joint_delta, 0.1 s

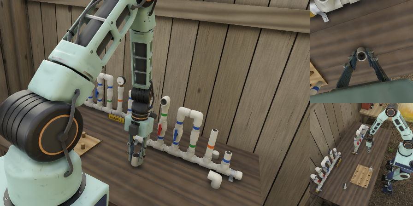R joints 7 36 9 124 -16 22 16, 421 3 46, -1 -2 -100, 0 -100 2, 33. Torso joints 394. Base. Camera -177 -302 564, 85 36 -37, 43 -89 12

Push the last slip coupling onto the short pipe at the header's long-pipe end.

R529444526500520558475488
